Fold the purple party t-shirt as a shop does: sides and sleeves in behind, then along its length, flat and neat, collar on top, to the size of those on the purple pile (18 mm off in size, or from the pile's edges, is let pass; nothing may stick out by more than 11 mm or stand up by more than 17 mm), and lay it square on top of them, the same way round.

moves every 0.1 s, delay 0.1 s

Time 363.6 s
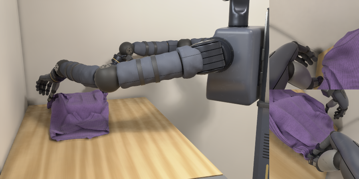C513 R461585613494600504406496465000t514541625i522550626m503550625r487547621l473549609e560539649 L396586596461591515547534418038t515480625i521427625m504427625r488427621l472424609e475549507

hold
hold
hold
hold
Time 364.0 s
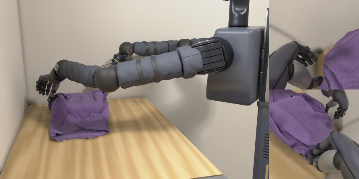C513 R461585613494600504406496465000t514541625i522550626m503550625r487547621l473549609e560539649 L396586596461591515547534418038t515479625i521427625m504427625r487427622l472424609e475549507

hold
hold
hold
hold
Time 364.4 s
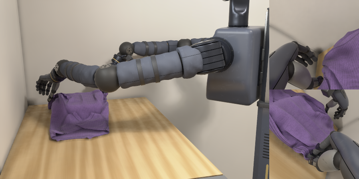C513 R461585613494600504406496465000t514541625i522550626m503550625r487547621l473549609e560539649 L396586596461591515547534418038t515479625i521427625m504427625r487427622l472424609e475549507

L500492500
L500483499499499498500
L500473497499499497500
L500469496499498497500e498482499
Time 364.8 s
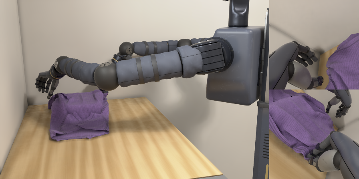C513 R461585613494600504406496465000t514541625i522550626m503550625r487547621l473549609e560539649 L396581596462592514548532419038t515479625i521427625m504427625r487427622l472424609e475547507

L501475492500496496500
L502487488500494495500
L506496482500492494500
L509499476500491494500
